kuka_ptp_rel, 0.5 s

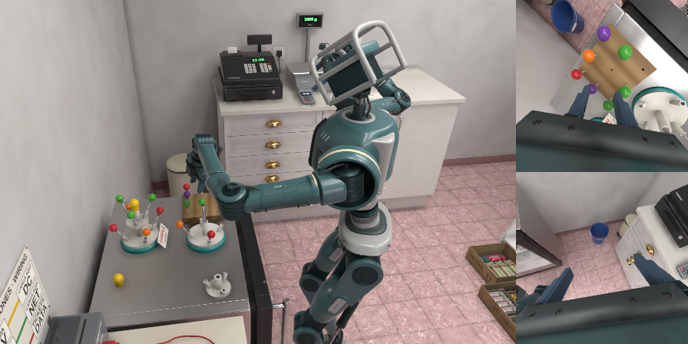R joints 101 134 -59 114 -73 87 -33, 202 -577 348, 66 -9 -75, 18 -94 27, 110. L joints 81 21 -80 83 -106 78 -71, 557 28 135, 25 -21 -95, -70 64 -33, 42. Torso joints 449. Base. Camera 110 1180 943, 16 -84 -53, -98 -20 1

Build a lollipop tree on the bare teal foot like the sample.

L: PTP_REL {A1 0.29, A2 -8.77, A3 -3.78, A4 -2.69, A5 -7.63, A6 -2.98, A7 2.72}
